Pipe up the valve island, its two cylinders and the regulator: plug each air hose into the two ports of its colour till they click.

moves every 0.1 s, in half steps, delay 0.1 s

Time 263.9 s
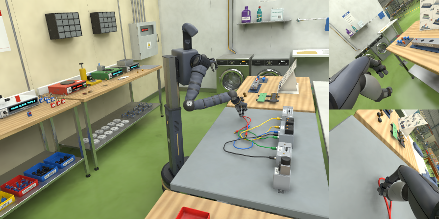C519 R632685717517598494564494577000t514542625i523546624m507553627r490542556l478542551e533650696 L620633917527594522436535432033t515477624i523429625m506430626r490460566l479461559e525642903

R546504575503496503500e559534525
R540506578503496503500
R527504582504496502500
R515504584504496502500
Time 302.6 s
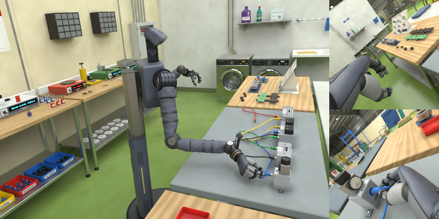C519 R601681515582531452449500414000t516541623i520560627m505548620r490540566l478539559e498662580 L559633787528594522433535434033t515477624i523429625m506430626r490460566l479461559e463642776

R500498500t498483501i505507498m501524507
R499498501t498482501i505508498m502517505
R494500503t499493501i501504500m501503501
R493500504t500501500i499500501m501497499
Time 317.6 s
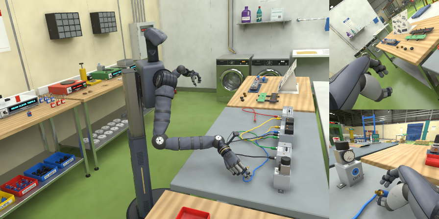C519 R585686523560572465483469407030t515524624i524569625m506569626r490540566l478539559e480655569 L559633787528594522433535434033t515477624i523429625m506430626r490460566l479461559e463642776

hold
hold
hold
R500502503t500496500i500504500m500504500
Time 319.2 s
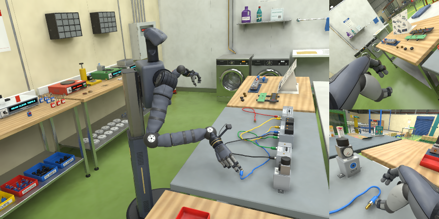C519 R575680531553582480492481402045t515517624i524577625m506577626r490540566l478539559e470651567 L559633787528594522433535434033t515477624i523429625m506430626r490460566l479461559e463642776

R504462496529492519500
R506466497522494515500
R506476497512496508500
R504488499506498503500
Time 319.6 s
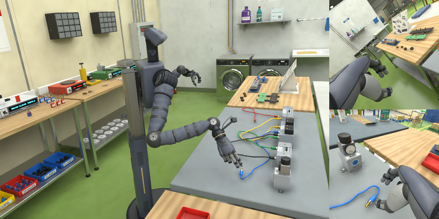C519 R575673531543590498498498400045t515517624i524577625m506577626r490540566l478539559e475646557 L559633787528594522433535434033t515477624i523429625m506430626r490460566l479461559e463642776

hold
R500498500
hold
R500500500499498501500t500505500i500496500m500495500
R501506501491488503500t500506500i500495500
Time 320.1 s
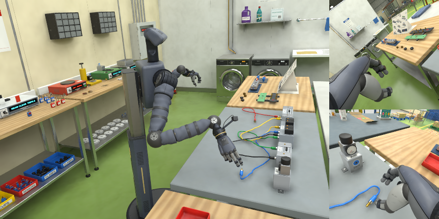C519 R576672532543590500499500400045t515517624i524577625m506577626r490540566l478539559e476646556 L559633787528594522433535434033t515477624i523429625m506430626r490460566l479461559e463642776

R501510504484476504500i500495500m500494500
R504512507474462508500i500499500m500498499e473468476
R505514509467450512500t501511498i500495499m500494498r500500498l501501499e470456468
R505514509467444514500t500504499i500498499m500497499r500500499l501500500e472448464
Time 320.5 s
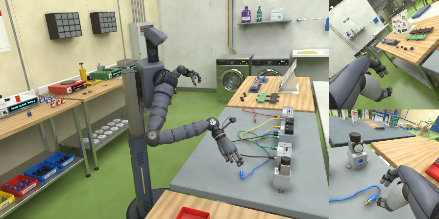C519 R576674532540592496516489402033t515523624i524572625m506571625r490540566l478539559e472642553 L559633787528594522433535434033t515477624i523429625m506430626r490460566l479461559e463642776

R504514507467444514500t501512498i499493499m500493499r500500498l500501498e476444462
R504512507468444516500t499494501i500501501m500502501r500500501l500500501e483442461
R503512509470444517500e492438459
R504512507471442519500e496448466
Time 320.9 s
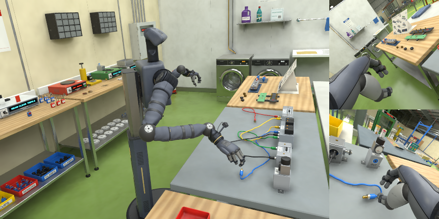C519 R577677534532594488557471423020t516531623i523567625m506566624r490540565l479539558e468630545 L559633787528594522433535434033t515477624i523429625m506430626r490460566l479461559e463642776

R505514509473444517500e496468481
R504512507478456515500e497484491
R503512506484468512500e502492496
R503506503493482507500e503496497
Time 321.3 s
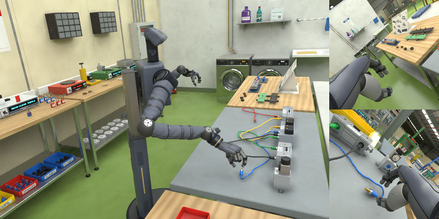C519 R578680535526595480585468458031t514523624i523570626m506570625r490540566l479539560e467622540 L559633787528594522433535434033t515477624i523429625m506430626r490460566l479461559e463642776

hold
hold
R504510496513500505500t501501500i500499500e510490490
R510518490524498511500t501508499i500496499m500497499r500500499l500500499e525478480
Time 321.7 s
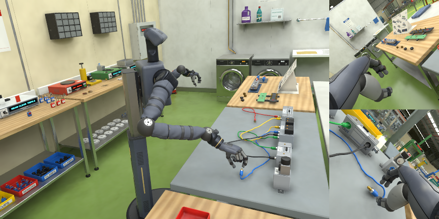C519 R578680535524595479589469466031t514523624i523570626m506570625r490540566l479539560e467621540 L559633787528594522433535434033t515477624i523429625m506430626r490460566l479461559e463642776

R513520488531496512500t500502500i500498500m500498500r500500501l501500500e532468473
R510518490532496514500t501509498i500495499m500496499r500500499l500500499e534462471
R507518493533496515500t500498500i500501500m500501500r500500501l500500501e539456472
R507518493532496514500t500498501m500501501e541454473
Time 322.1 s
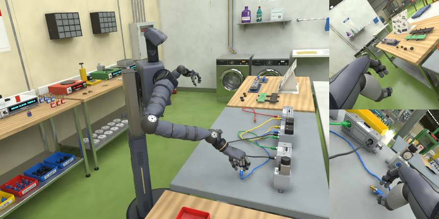C519 R580685534516599499592485463024t515528624i523567625m506567625r490540566l479539559e474615535 L559633787528594522433535434033t515477624i523429625m506430626r490460566l479461559e463642776

R506520495525498509500e535470481
R503520497517500506500e524488491
R500516497508500503500e510502499
R499510499e501512504
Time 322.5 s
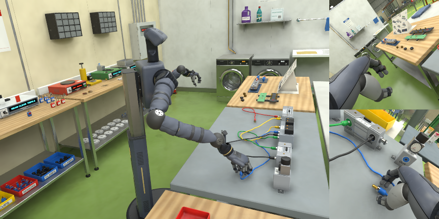C519 R581689534508598518593499463027t515526625i523568625m506568626r490540567l479539560e481609530 L559633787528594521433535434033t515477624i523429625m506430626r490460566l479461559e463642776

R499506501e498512504
Re499504501
hold
Rm501500500
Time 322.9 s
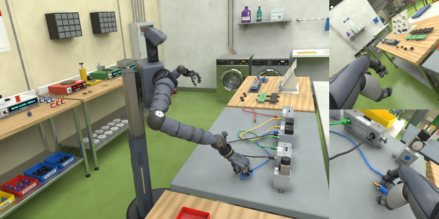C519 R581690534508598519593499464027t515526625i523568625m506568625r490540567l479539560e481610531 L558633787528594522433535434033t515477624i523429625m506430626r490460566l479461559e463642776

Rt500505500i500497500m501496500
Rt500506500i500496500m500495500
Rt500506500
Rt500505500i500496500m500495500
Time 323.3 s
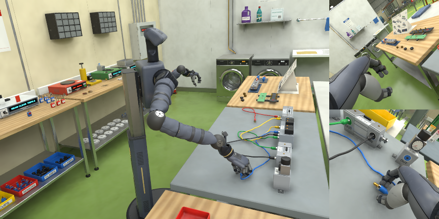C519 R581690534508598519593499464021t515530625i524566625m507565625r490540567l479539560e481610531 L559633787528594522433535434033t515477624i523429625m506430626r490460566l479461559e463642776

Rt500505500i500496500m500495500
Rt500505499i500496500m500495500
Rt500500499i500496500m500501500
Rt500508498m500497499r500500499l500500499
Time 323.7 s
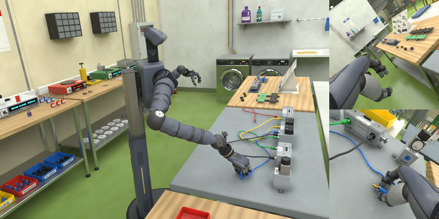C519 R581690534508598519593499464013t515533625i524562625m507561625r490540567l479539560e481610531 L559633787528594522433535434033t515477624i523429625m506430626r490460566l479461559e463642776

Rt501519494i499493498m499492497r500500497l500500497
Rt503529488i498488495m499487494l501500497
Rt503529488i498487495m499486494r500500497
Rr500500497l501501497
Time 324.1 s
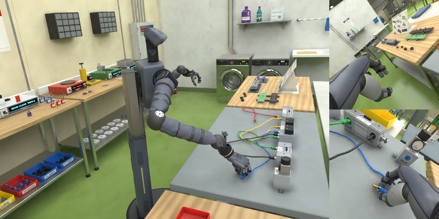C519 R581690534508598519593499464010t515535624i524561625m506561625r490540564l479539558e481610531 L559633787528594522433535434033t515477624i523429625m506430626r490460566l479461559e463642776

R499498499t503528488r500500497
R500480497r500500497e490504504
R502456496500502500500r500500497l500500498e478512509
R505434490500516500500e470534520
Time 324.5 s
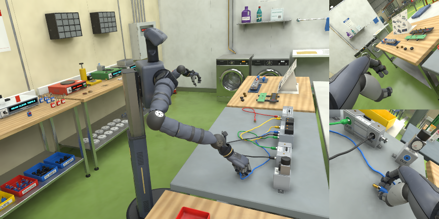C519 R580689533508598519593500463010t515536624i524561625m507561625r490540561l479540555e480611531 L559633787528594522433535434033t515477624i523429625m506430626r490460566l479461559e463642776

R506426486497532500500r500501497l500500498e473558530
R508436485494544500500e488568534
R508454485494552500500
R510468485496554498500r499501499l500501499
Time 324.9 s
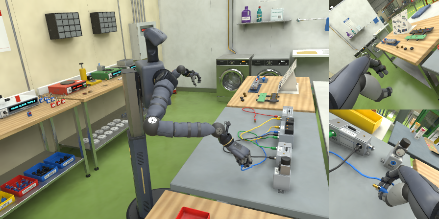C519 R581675530512598515584499445010t515536624i524561625m507561625r490541558l479540553e475621537 L558633787528594522433535434033t515477624i523429625m506430626r490460566l479461559e463642776

R510478485494554497500
R510484485496554496500
R510488488497554494500t504528487m499485493r500501499l500501499
R510492488499554493500e542524510
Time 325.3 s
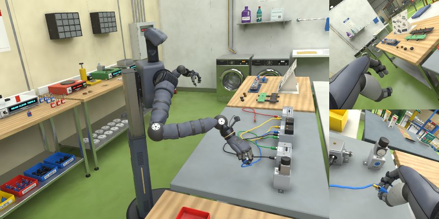C519 R584669527518598506555495416010t515536624i524561625m507561625r490542557l478541552e480630541 L559633787528594522433535434033t515477624i523429625m506430626r490460566l479461559e463642776

R510496488499554493500
R510500488500554492500
R509504489502554490500
R510508490503552489500e549526520
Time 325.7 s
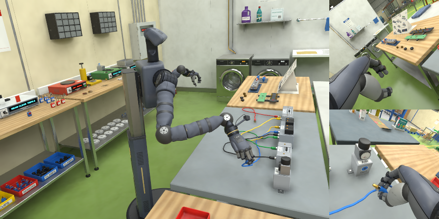C519 R586668524525597497516493402010t515536624i524561625m507561625r490542556l478542551e490636544 L559633787528594522433535434033t515477624i523429625m506430626r490460566l479461559e463642776

R512510489503552489500e550524522
R512516489505552487500e550526527
R512522489503550486500
R509524492503538489500
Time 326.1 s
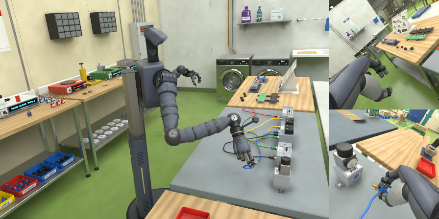C519 R589671521531595489476496403010t515536624i524561625m507561625r490542556l478542551e501642549 L559633787528594522433535434033t515477624i523429625m506430626r490460566l479461559e463642776

R506524495503526492500
R503514497
hold
R500500500500500500500
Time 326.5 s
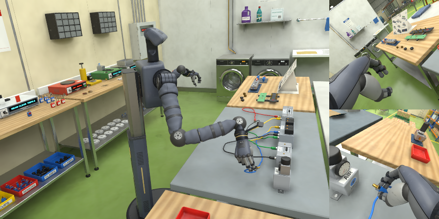C519 R591675520534593484456500410010t515536624i524561625m507561625r490542556l478542551e506645554 L559633787528594522433535434033t515477624i523429625m506430626r490460566l479461559e463642776

hold
R501502499
R513508493504500510500
R524516488509502519500
R530516485512502524500
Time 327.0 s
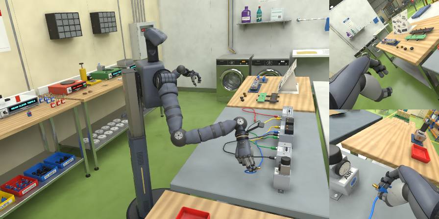C519 R592676519531594485456500410010t515536624i524561625m507561625r490542556l478542551e508645554 L558633787528594522433535434033t515477624i523429625m506430626r490460566l479461559e463642776

R530514485513502526500
R529510487513502526500
R529508487513502526500
R529504487511502523500
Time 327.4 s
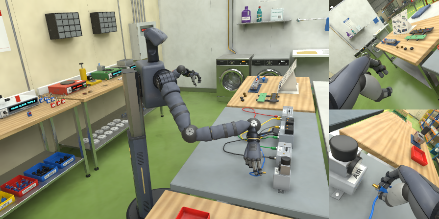C519 R597680517513599494455500411010t515536624i524561625m507561625r490542556l478542551e523640554 L559633787528594522433535434033t515477624i523429625m506430626r490460566l479461559e463642776

R524502488508500517500
R514500492
R504498496501500501500
hold
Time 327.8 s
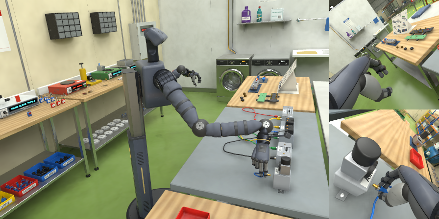C519 R602681515500600500454500411010t515536624i524561625m507561625r490542556l478542551e535635556 L559633787528594522433535434033t515477624i523429625m506430626r490460566l479461559e463642776

hold
R507502499
R514502495
R516500493
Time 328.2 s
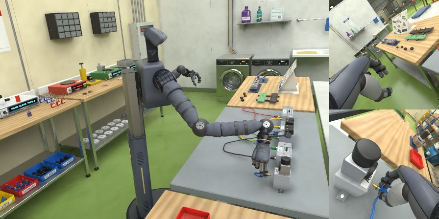C519 R602680514500600500454500411010t515536624i524561625m507561625r490542556l478542551e536635556 L558633787528594522433535434033t515477624i523429625m506430626r490460566l479461559e463642776

R516498493
R517498495
R517500495
R521498494
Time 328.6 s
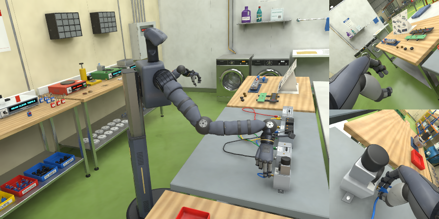C519 R606680513499600501454500411010t515536624i524561625m507561625r490542556l478542551e540632558 L558633787528594522433535434033t515477624i523429625m506430626r490460566l479461559e463642776

R524498494
R521500496
hold
R513500499499498499500
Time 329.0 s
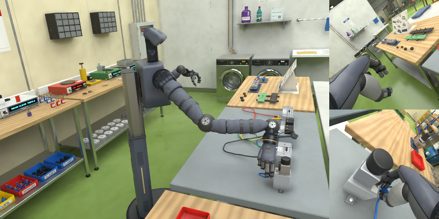C519 R608680512499600501454500411009t511537624i524561625m507562626r490542556l478542551e543630559 L558633787528594521433535434033t515477624i523429625m506430626r490460566l479461559e463642776

hold
hold
R506500500t505521492i498490496m498488495
R499500501499500496500t502507498i499496499m499496499
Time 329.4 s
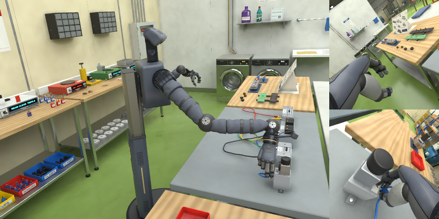C519 R608680512498600500454499411009t511537624i524561625m507562626r490542556l478542551e544630559 L558633787528594521433535434033t515477624i523429625m506430626r490460566l479461559e463642776

R491502505489502483500t500499500i500501500m500501500
R484504509479502465500t500498500i500502500m501502500
R478504512471500448500t500497500i500503500m501503500e390554476
R473504512468502439500t499496500i500503500m501504500e383550483 L497498500
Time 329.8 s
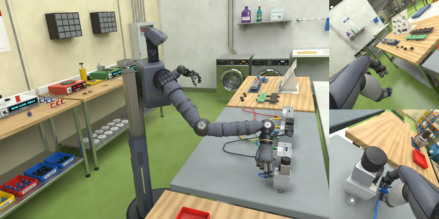C519 R607681513511599492453498412014t512535624i524563626m507564626r490542556l478542551e534636557 L559634787528594522433535434033t515477624i523429625m506430626r490460566l479461559e463642776

R473506512467502438500t501494500i500503500m500503499r500500503l501498502
R477508511465502437500t503496500i500501500m499501499r500499504l500499503 L501500499
R481510509465502437500r500498507l501498506
R481512509467502435500i500499500m499499500r500500504l500499504
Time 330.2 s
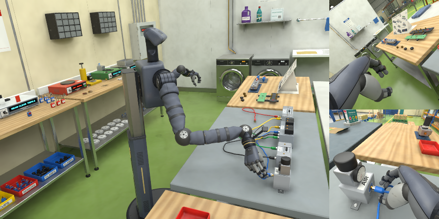C519 R603681514553579468451498413022t512529624i524566626m507566625r490542558l478540553e510647556 L558633787528594522433535434033t515477624i523429625m506430626r490460566l479461559e463642776

R480512511467502435500t501499500m499499500r500500504e439546557
R481512512468502439500r500500502l500500502e456552579 L499500501
R487510509481502463500r500500502e478536559 L499500501
R496506504493500487500r500500502
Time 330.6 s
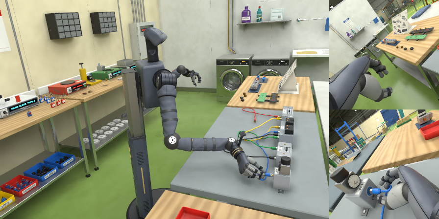C519 R600681515580537453449500414022t514528624i524566626m506565625r490541564l478539557e497656568 L559633787528594522433535434033t515477624i523429625m506430626r490460566l479461559e463642776

Rl501500501
Rr500499501l501500501
hold
R499500501l500500501
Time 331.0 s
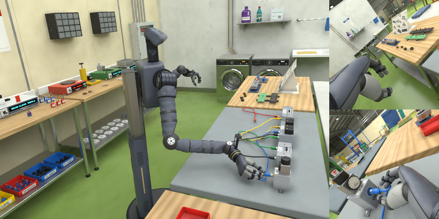C519 R600682516582531452450500414022t514528624i524566626m506565625r490541566l479539559e496658570 L559633787528594522433535434033t515477624i523429625m506430626r490460566l479461559e463642776

Rt501504500i500494500m500495500
R501498501500502500500e502506514
R503498500i500494500m500495500e505510520
Rt500503501i500494500m500494500e505510520
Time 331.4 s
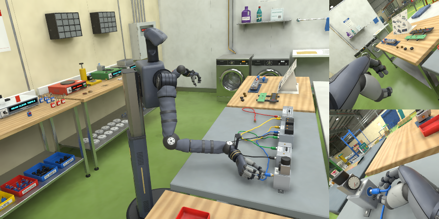C519 R600682516582531451449500414016t515531624i524561626m506563626r490540566l479539560e496658571 L559633787528594522433535434033t515477624i523429625m506430626r490460566l479461559e463642776

R504498502t500503501i500494500m500494500
R503500500t500504500i500493499m500493499e505508517
R503500497t500506500i500493500m500493499e505508520
R506500497t500506500i500494500m500493499e508506517
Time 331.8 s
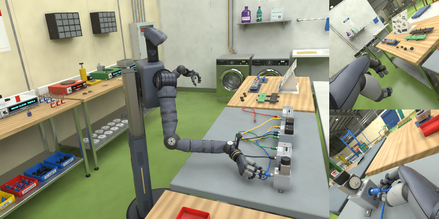C519 R600681516582531451449500414007t515534625i524554626m506558626r490540566l479539560e497660575 L559633787528594522433535434033t515477624i523429625m506430626r490460566l479461559e463642776

R510498496t500505500i500495499m500493499e511504512
R513498493t500500499m500493499
R520498489t501511496i498496498m499494497
R530496485t501513496r500500499l500500499
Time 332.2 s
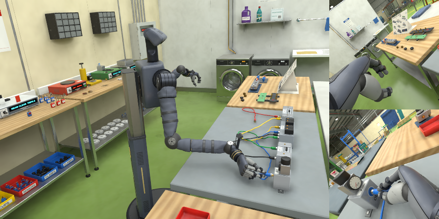C519 R601681515581531451449500414000t514536625i524546624m507554626r490540566l479539560e498661578 L558633787528594521433535434033t515477624i523429625m506430626r490460566l479461559e463642776

R537496484r500500498l500500498
R539498483t504513497
R542498480
R540498479
